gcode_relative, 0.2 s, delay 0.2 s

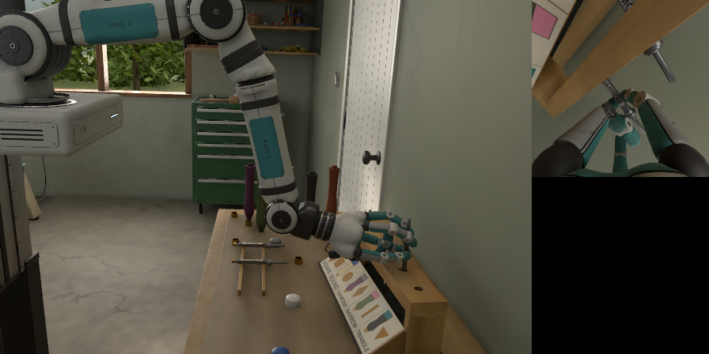R 787 -36 1029, 96 -16 -24, 23 -6 97, 54, tips 0 28 100, 11 -2 149, 23 31 146, -23 31 146, -10 -2 149. Base. Camera 494 -889 1418, 1 96 -27, 100 -1 3

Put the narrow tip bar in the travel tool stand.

G91 G1 X0.2 Y-0.3 Z-4.9
